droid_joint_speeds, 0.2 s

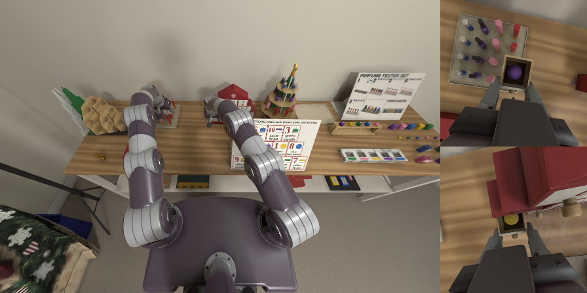R joints -24 73 -1 47 -15 39 34, 673 43 101, 41 0 -91, 0 -100 0, 52. L joints 15 77 -12 50 10 42 -22, 709 335 129, 41 -1 -91, -1 -100 1, 52. Torso joints 723. Base. Head 0 57. Camera 15 2 785, 54 0 -84, 0 -100 0

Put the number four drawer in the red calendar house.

[0.02, 0.21, -0.12, -0.28, 0.07, 0.18, -0.11, 0.56, 0.00, -0.02, 0.01, 0.03, 0.01, -0.02, -0.01, 0.55, 0.001, 0.000, 0.000, 0.00, 0.00, 0.00]
